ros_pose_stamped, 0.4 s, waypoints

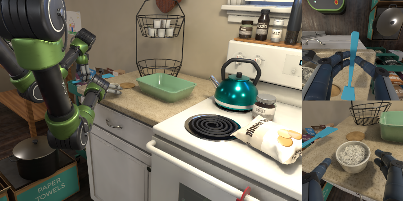R 610 200 948, 85 31 -42, 34 -94 0, 106, tips 0 -62 146, 12 61 147, -12 61 147. L 555 347 978, 1 0 -100, 9 100 0, 7, tips 0 12 144, 12 -12 146, -12 -12 147. Camera -168 -792 1406, 68 62 -39, 67 -74 1
right_pose: {position: {x: 0.6104, y: 0.2000, z: 0.9483}, orientation: {x: -0.831, y: -0.146, z: -0.528, w: 0.096}}
right_gripper: {position: 0.1062}
right_thumb: {thumb_x: 0.0000, thumb_y: -0.0624, thumb_z: 0.1458}
right_index: {index_x: 0.0115, index_y: 0.0609, index_z: 0.1469}
right_middle: {middle_x: -0.0115, middle_y: 0.0609, middle_z: 0.1469}
left_pose: {position: {x: 0.5551, y: 0.3471, z: 0.9778}, orientation: {x: 0.043, y: 0.999, z: -0.002, w: 0.003}}
left_gripper: {position: 0.0065}
left_thumb: {thumb_x: 0.0000, thumb_y: 0.0119, thumb_z: 0.1441}
left_index: {index_x: 0.0115, index_y: -0.0119, index_z: 0.1462}
left_middle: {middle_x: -0.0115, middle_y: -0.0115, middle_z: 0.1466}

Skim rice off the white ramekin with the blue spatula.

right_pose: {position: {x: 0.6217, y: 0.2041, z: 0.9399}, orientation: {x: -0.831, y: -0.147, z: -0.528, w: 0.096}}
right_gripper: {position: 0.0838}
right_thumb: {thumb_x: 0.0000, thumb_y: -0.0514, thumb_z: 0.1458}
right_index: {index_x: 0.0115, index_y: 0.0499, index_z: 0.1469}
right_middle: {middle_x: -0.0115, middle_y: 0.0499, middle_z: 0.1469}
left_pose: {position: {x: 0.6243, y: 0.2993, z: 1.0340}, orientation: {x: 0.206, y: 0.978, z: -0.016, w: 0.006}}
left_gripper: {position: 0.0000}
left_thumb: {thumb_x: 0.0000, thumb_y: -0.0121, thumb_z: 0.1311}
left_index: {index_x: 0.0115, index_y: 0.0091, index_z: 0.1353}
left_middle: {middle_x: -0.0115, middle_y: 0.0115, middle_z: 0.1355}
